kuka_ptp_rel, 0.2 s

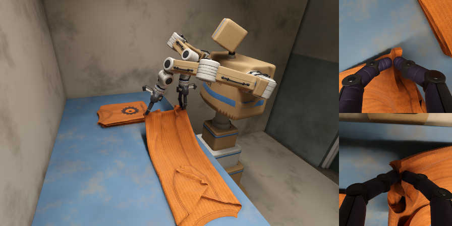R joints 122 -6 -101 100 -70 26 108, 307 -16 154, 1 0 -100, 0 100 0, 1, tips 0 -2 144, 0 15 145. L joints 109 -7 -105 65 -64 3 -129, 525 -13 152, 39 -19 -90, -42 -91 1, 0, tips 0 5 146, 0 -12 146. Torso joints 451. Base. Camera 744 916 662, -32 -82 -47, -94 34 4

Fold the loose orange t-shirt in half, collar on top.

R: PTP_REL {A1 3.76, A2 -0.10, A3 -1.01, A4 -0.95, A5 1.67, A6 4.16, A7 -0.44}
R: GRIP(0.0)
L: PTP_REL {A1 1.82, A2 -0.21, A3 0.68, A4 -0.79, A5 -1.20, A6 1.72, A7 -0.34}
SET_torso({t1 -0.9})
